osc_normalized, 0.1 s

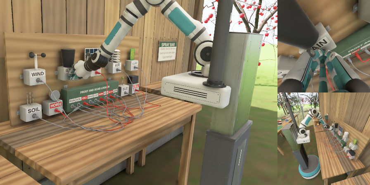R 737 241 241, 88 1 -48, -48 0 -88, 5, tips 0 -12 147, 8 -3 149, 1 7 150, -10 8 151, -8 -3 150. Base. Camera -370 1099 514, 58 -78 -25, -79 -60 6

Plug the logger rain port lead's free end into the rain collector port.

[0.014, 0.004, -0.003, 0.000, 0.000, 0.000, 1.00, 0.000, 0.012, -0.010, -0.024, 0.006, -0.013, -0.004, -0.017, -0.014, 0.016, -0.015, -0.017, 0.019, 0.001, -0.014, 0.000, 0.000, 0.000]
